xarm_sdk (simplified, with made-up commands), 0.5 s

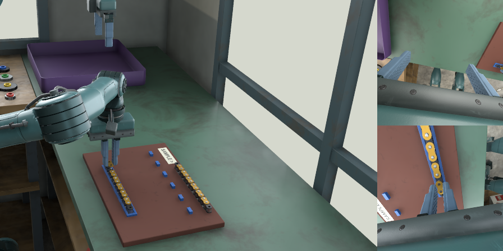R 431 -157 52, -1 0 -100, -100 1 1, 13. L 507 202 267, 0 0 -100, 0 -100 0, 110. Base. Camera 127 -1281 727, 38 82 -44, 92 -39 7
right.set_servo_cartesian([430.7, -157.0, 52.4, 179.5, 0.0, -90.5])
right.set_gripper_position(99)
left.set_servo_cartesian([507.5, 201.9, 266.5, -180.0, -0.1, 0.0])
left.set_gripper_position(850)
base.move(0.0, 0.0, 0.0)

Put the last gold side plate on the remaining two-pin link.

right.set_servo_cartesian([430.1, -157.0, 47.5, 179.6, 0.0, -90.5])
right.set_gripper_position(1)
left.set_servo_cartesian([507.4, 201.8, 266.6, -180.0, -0.1, 0.0])
base.move(-0.1, -0.1, 0.0)
